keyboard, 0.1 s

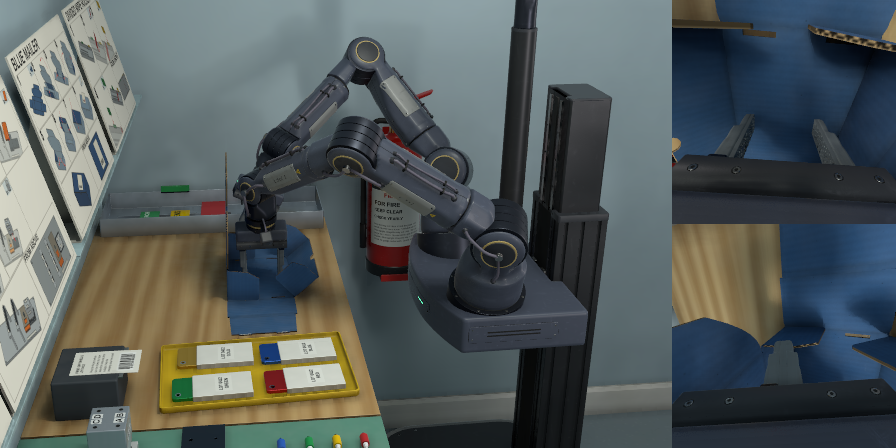R -222 780 1924, -44 90 -6, 89 44 11, 0. L -165 832 1806, -2 98 20, -99 0 -12, 68. Base. Camera 1641, 0 37 93, 100 0 0

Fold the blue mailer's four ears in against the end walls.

L> d4 r16 s4 k2
